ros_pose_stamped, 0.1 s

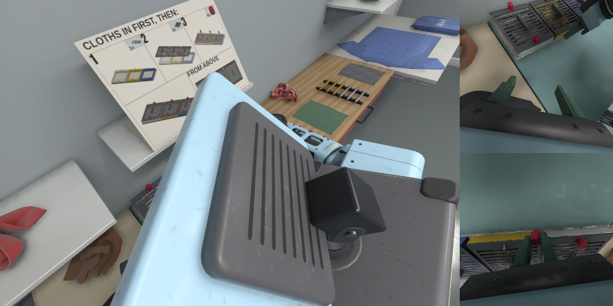R 501 -51 77, 34 2 -94, -6 100 0, 21. L 425 213 154, 40 -53 -75, -79 -61 1, 79. Base. Camera 130 160 821, 44 -48 -76, -80 -59 -9
right_pose: {position: {x: 0.5007, y: -0.0512, z: 0.0773}, orientation: {x: -0.030, y: 0.985, z: 0.003, w: 0.170}}
right_gripper: {position: 0.0206}
left_pose: {position: {x: 0.4252, y: 0.2133, z: 0.1543}, orientation: {x: 0.841, y: -0.410, z: 0.315, w: 0.158}}
left_gripper: {position: 0.0794}
base: {forward: 0.0000, left: 0.0000, turn_left: 0.000}

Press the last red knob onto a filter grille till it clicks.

right_pose: {position: {x: 0.5060, y: -0.0793, z: 0.0829}, orientation: {x: -0.023, y: 0.986, z: 0.002, w: 0.168}}
right_gripper: {position: 0.0107}
left_pose: {position: {x: 0.4254, y: 0.2133, z: 0.1543}, orientation: {x: 0.841, y: -0.410, z: 0.315, w: 0.158}}
base: {forward: -0.0001, left: 0.0000, turn_left: 0.000}
